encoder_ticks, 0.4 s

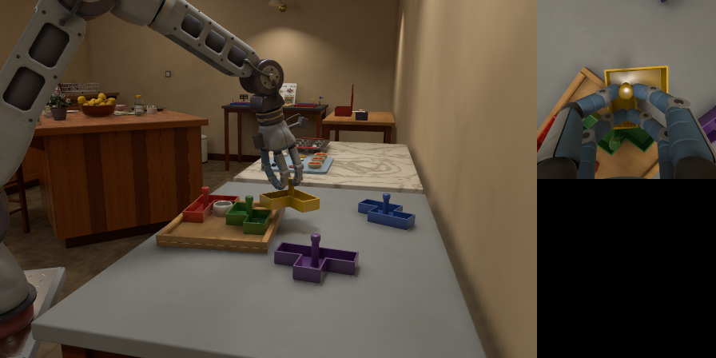R joints -15 25 95 1 45 89, 914 169 109, 25 8 -96, 27 -96 -1, 13, tips 19 -15 146, 18 14 146, -18 5 142, -18 -5 142. Torso joints 312. Camera 611 -798 360, 25 94 -23, 97 -26 0
1872,2328,3129,2057,2560,3065,13,19,-15,146,18,14,146,-18,5,142,-18,-5,142,312

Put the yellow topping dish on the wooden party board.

1795,2323,3134,1948,2579,3412,0,19,2,139,18,-10,134,-18,-8,135,-18,8,135,312
